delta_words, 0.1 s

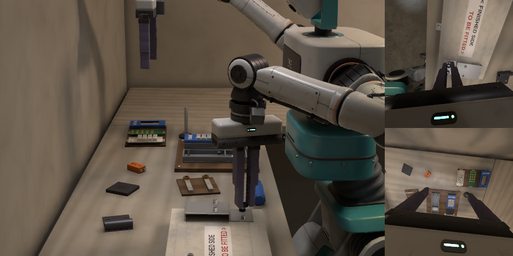R -118 292 1649, 0 100 0, 7 0 100, 128. L 103 481 1130, -1 100 0, -96 -1 -27, 12. Base. Camera 560, 0 28 96, 100 0 0

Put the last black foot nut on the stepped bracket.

R right 0 L left 1 down 4 close 12 B500500500
